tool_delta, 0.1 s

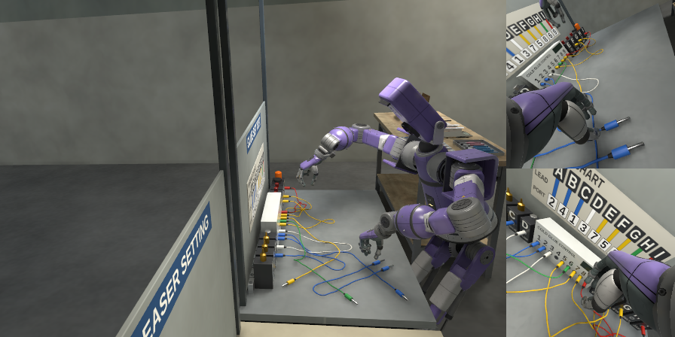R 231 679 1756, -1 100 0, -100 -1 2, 26, tips 15 27 124, 24 68 126, 6 67 125, -10 40 66. L 431 842 1362, 4 100 3, 56 0 -83, 25, tips 15 -27 124, 24 -67 125, 6 -67 125, -10 -40 66. Base. Camera 899, -2 32 95, 100 5 0

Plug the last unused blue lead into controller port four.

R499497497500500494499t499500500i500500499m500500500r500500499 L499500503500500500501t499500500m500500500r499500499 B500500500
